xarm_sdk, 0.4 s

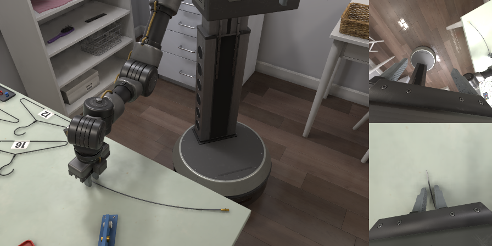R 479 -642 14, -14 -13 -98, -70 72 0, 19. L 454 -54 457, 0 0 -100, 0 -100 0, 110. Camera 1094 -551 748, -70 21 -68, 29 96 0
right.set_servo_cartesian([478.7, -641.7, 13.7, -180.0, -10.9, -135.9])
right.set_gripper_position(150)
left.set_servo_cartesian([453.8, -54.1, 456.6, -180.0, 0.0, 0.0])
left.set_gripper_position(850)

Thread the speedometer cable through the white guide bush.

right.set_servo_cartesian([478.9, -642.2, 12.4, -180.0, -10.9, -135.9])
right.set_gripper_position(0)
left.set_servo_cartesian([454.1, -54.6, 456.5, -180.0, 0.0, 0.0])
